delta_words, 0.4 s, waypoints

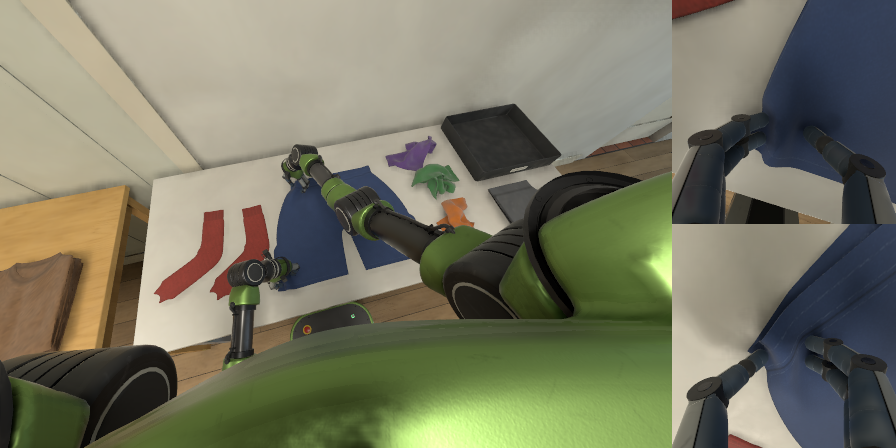R -174 826 592, 0 100 0, 90 0 -43, 39, tips 0 -26 146, 12 31 147, -12 30 147. L -184 827 183, -1 100 0, 82 1 57, 38, tips 0 30 146, 12 -24 146, -12 -26 146. Base. Camera 845, 0 90 44, 100 0 0

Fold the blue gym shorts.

R right 1 down 3 near 1 tipaway 0 close 17t500509499i500492499m500491499 L down 3 near 1 tipaway 0 close 24t500493499i500508500m500506500 B500501500
